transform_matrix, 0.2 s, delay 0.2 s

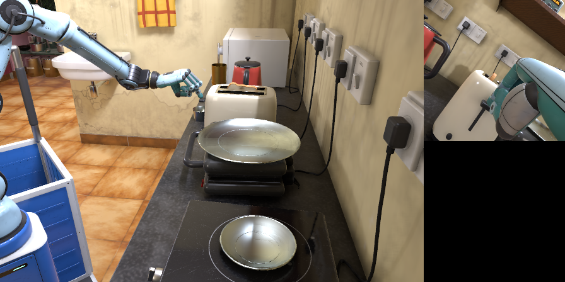R 300 744 963, 45 55 -71, 44 55 71, 0, tips 25 53 95, 21 56 148, 7 52 88, -12 48 79, -26 46 71. Camera 1283 49 1362, -71 55 -44, 61 79 0
matrix: -0.776 0.442 0.450 0.300 0.631 0.550 0.547 0.744 -0.006 0.709 -0.706 0.963; gripper: 0.000; thumb: 0.025 0.053 0.095; index: 0.021 0.056 0.148; middle: 0.007 0.052 0.088; ring: -0.012 0.048 0.079; little: -0.026 0.046 0.071

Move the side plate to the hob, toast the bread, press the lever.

matrix: -0.776 0.442 0.450 0.300 0.631 0.551 0.547 0.745 -0.006 0.708 -0.706 0.918; thumb: 0.026 0.053 0.095; index: 0.020 0.057 0.148; ring: -0.012 0.048 0.078
